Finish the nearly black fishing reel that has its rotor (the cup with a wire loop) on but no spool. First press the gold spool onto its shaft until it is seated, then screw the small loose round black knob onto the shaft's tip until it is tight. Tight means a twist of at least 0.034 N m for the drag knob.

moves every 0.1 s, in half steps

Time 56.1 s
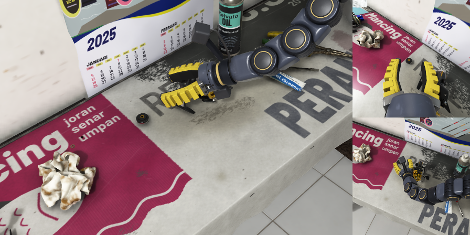C547 R492621378411542519520499598044e560564391

R463566501497508495500
R468542504499504498500
R478524507
R487508503
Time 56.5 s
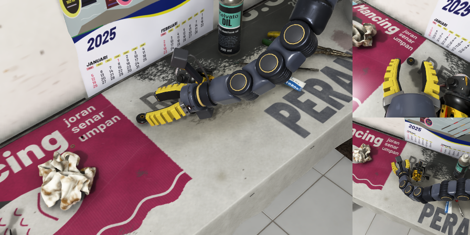C547 R485630379413544522525500597044e555576392

R498506501
hold
hold
R495508503
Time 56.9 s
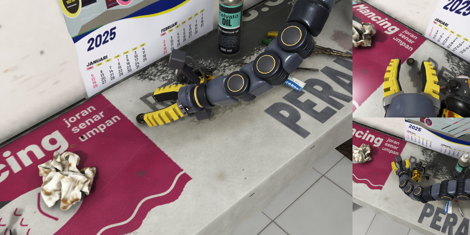C547 R484630379413544522524500597044e555576392

R489518503
R482526506
R478530505
R478530505
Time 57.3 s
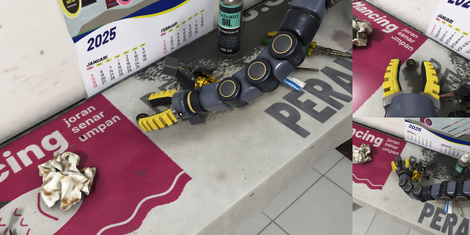C547 R481636380413544522525500597044e553584394

R483524504
R489516503
R493508502
hold
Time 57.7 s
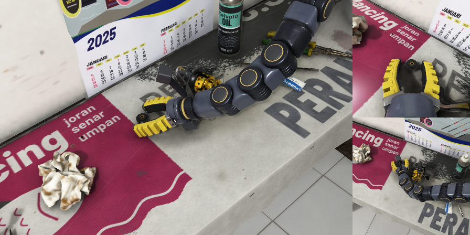C547 R478639381413544522524500597043e553590395

hold
hold
R498502501500502500473
hold
R499502502
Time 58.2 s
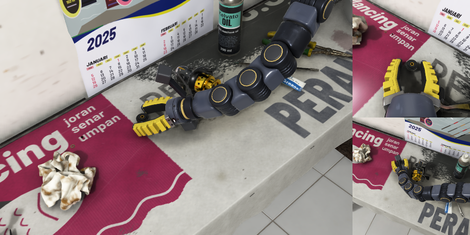C547 R478639380413544522525500597030e553590395

hold
hold
hold
R499502502501500498495
hold
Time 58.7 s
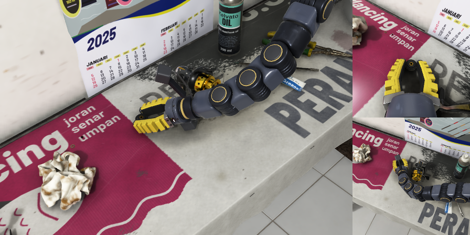C547 R478639381413544522525500597023e553590395

hold
R502504501
hold
hold
hold
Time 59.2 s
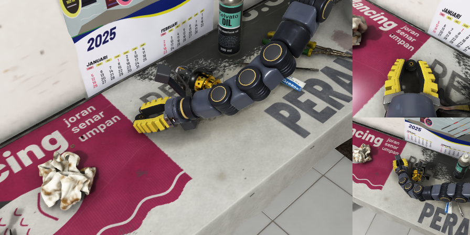C547 R478639381413544522525500597023e552590395

hold
R506492493497500495500
R515478483490500489500
R529462466475500485500
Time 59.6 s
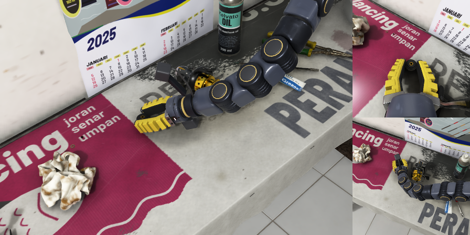C547 R479637379414548521525502597023e552585395

R544456456459500483500
R560456453444506484500
R567466457433514487500
R565480473427528487500
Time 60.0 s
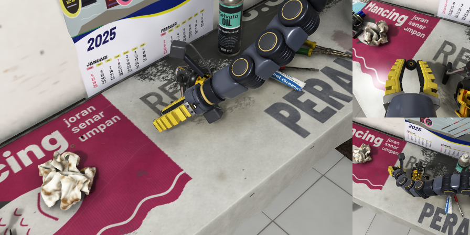C547 R491628370421561502531536588023e556564393

R563490487425538487500
R559496497425546487500
R555500502425552485500e531470502
R549500500425554485500
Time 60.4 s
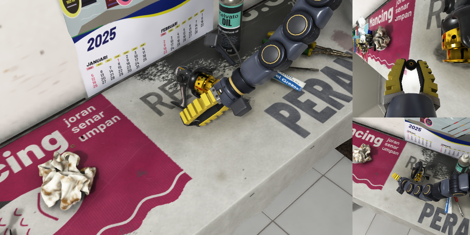C547 R504627368426567490558570542023e562555394

R547500502427558485500
R543500503428560483500
R541500502430562484500
R536502503432562484500
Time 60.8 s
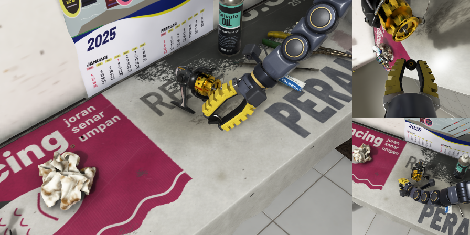C547 R514627368429569485570567474023e570553395

R536506503432562484500
R534512503434564485500e531508500
R532518502436564485500e525508490
R529526501439560486500e519516489
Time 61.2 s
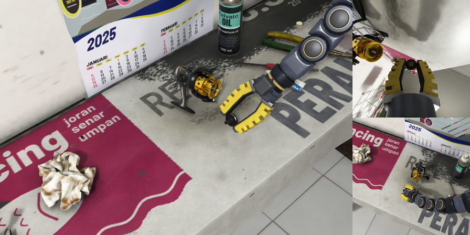C547 R522630369430570484550532420023e577555396

R523532500443554487500e510522492
R517534498459538491500e503526495
R511532499476524496500e497526497
R504522499488512497500e494518498
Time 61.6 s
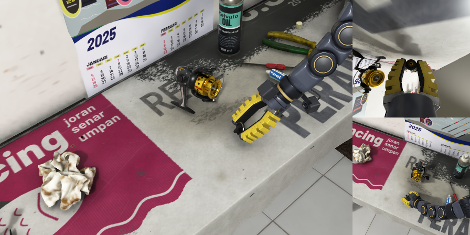C547 R525637369430569484524502403023e578560394

R500512500e494508498
R500506500
hold
hold
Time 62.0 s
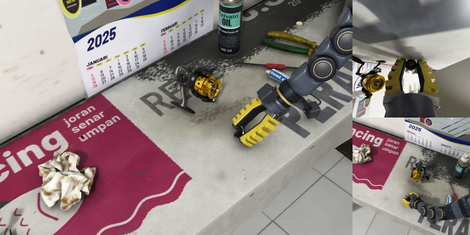C547 R525638369430570484522500403023e577561394

hold
R500500500500500500515
hold
hold
hold
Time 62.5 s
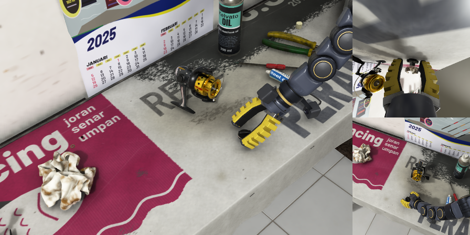C547 R525638369430570484522500403037e577561394

hold
hold
R504490501502498501500
R508480502505494497500
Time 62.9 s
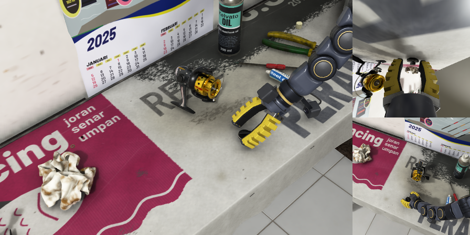C547 R526638369430570484523500403036e578560394

R508474502512484493500
R503472503519476489500
R503480503524472486500
R502488499522474485500
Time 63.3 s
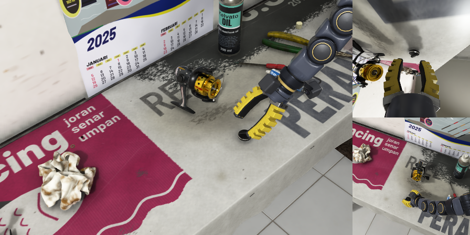C547 R527632370438577483538510408036e577552393

R501490498520474487500
R498492499519476489500
R498494499519476489500
R500496500519476489500
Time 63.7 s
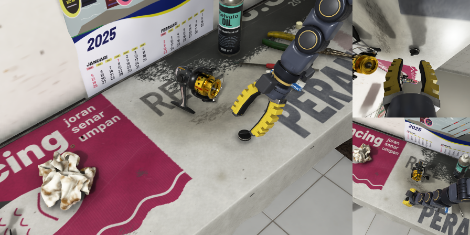C547 R527631369449585484556518419036e569545394

R498496499519476489500
R498496499518476488500
R498494499518474488500
R498496499518468486500
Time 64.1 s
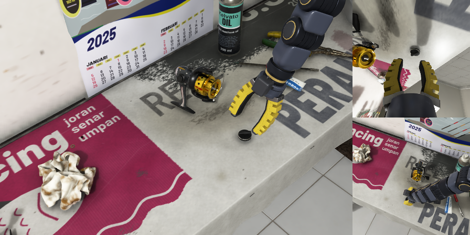C547 R526629369459590488570523433036e563544397

R498498499519464484500
R496496499517464484500
R500498500518458480500
R496498499516452477500
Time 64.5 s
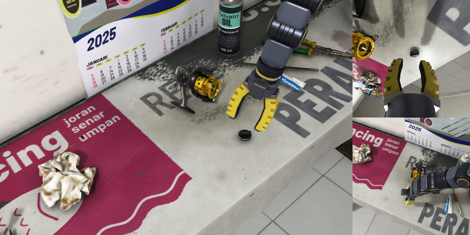C547 R526629369474596491588520457036e560544398

R498502499517448475500
R496502499517446473500
R499500498515450475500
R501500498509464482500
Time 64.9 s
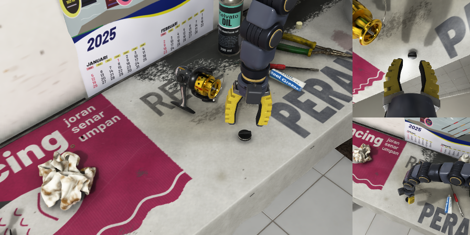C547 R525629369495600497600505495036e556549396

R501500498505480489500
R499500498503490497500
hold
R499500502
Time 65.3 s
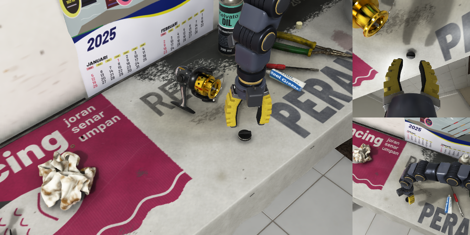C547 R525629369500600500600500506036e555551395

R499500502
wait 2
R500506500500502500500
R500514500500504500500
R500522500500504500500
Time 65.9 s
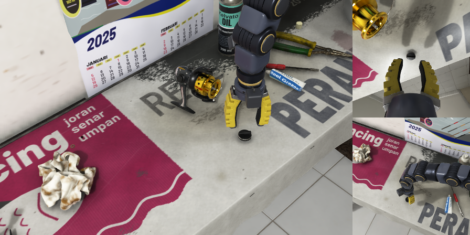C547 R525630369500600500600500504036e554552395

R498526499500504500500
R498524499
R500520500
R501514498
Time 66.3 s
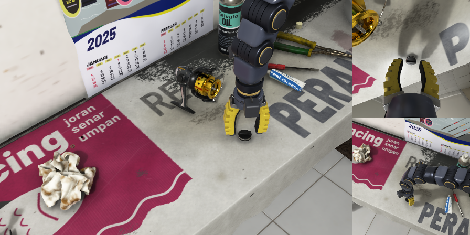C547 R525636369500600500600500502036e554556394

R498508499
R498504499
hold
hold
R500500500500500500481
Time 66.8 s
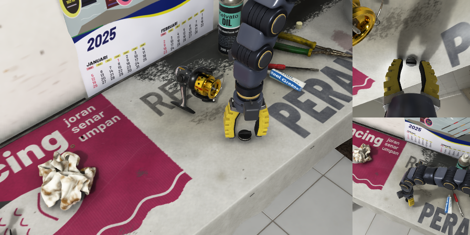C547 R525637369500600500600500502036e554557394

hold
hold
hold
hold
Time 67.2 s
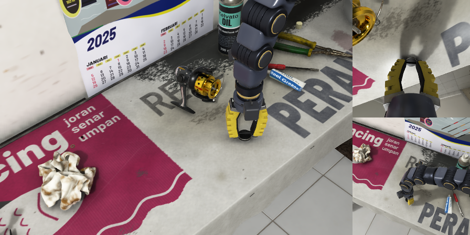C547 R525637369500600500600500502022e554557394

hold
R499494502503490503500
R499486502507474506500
R499474504512452509500
R498466506520434511500
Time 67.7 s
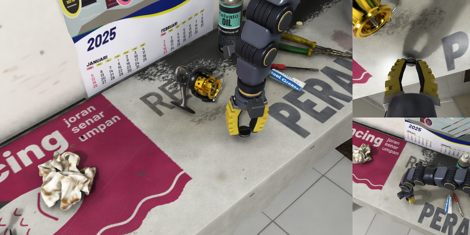C547 R525634370495600505598503522022e555554393

R501466504528426513500
R500472506536424513500
R500480508545426512500
R500486508551430511500
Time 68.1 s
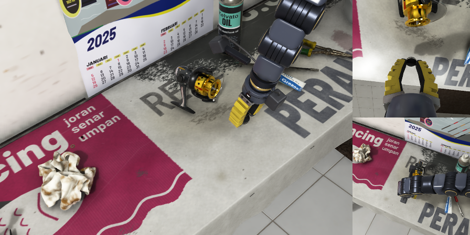C547 R525628371478595524570498571022e561551388

R500490506553430512500
R500492508555432510500
R500494506558436509500
R500494508560440507500
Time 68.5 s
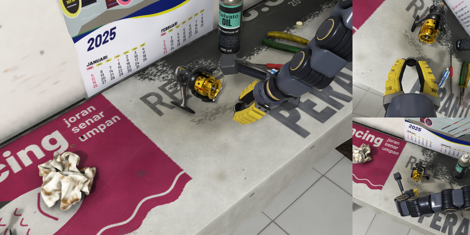C547 R525626373454578543529467590022e570556381

R497496512565448504500
R492500514574456503500
R492502514578462502500
R492502514582466503500
